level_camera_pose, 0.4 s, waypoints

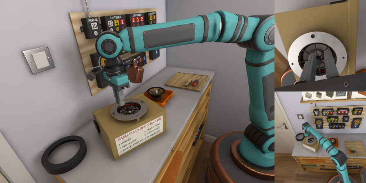R -101 299 504, 0 100 0, -59 0 81, 18. Camera 1301, -5 46 89, 99 10 0
R475575376500600500441500581018

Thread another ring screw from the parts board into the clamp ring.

R499576401500600500410500543018
